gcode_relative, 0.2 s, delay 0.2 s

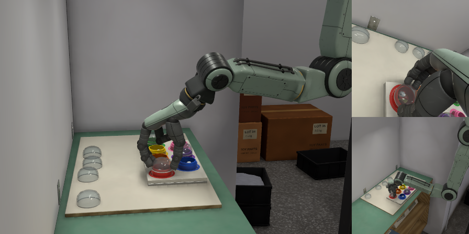R 561 -62 59, 1 0 -100, 71 -71 1, 43, tips 19 24 149, 31 85 150, 8 86 149, -13 52 67. Base. Camera 906 919 464, -35 -90 -27, -93 36 1

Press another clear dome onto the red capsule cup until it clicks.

G91 G1 X0.5 Y-0.2 Z-0.2 A0.0 B0.0 C0.0 S28.6
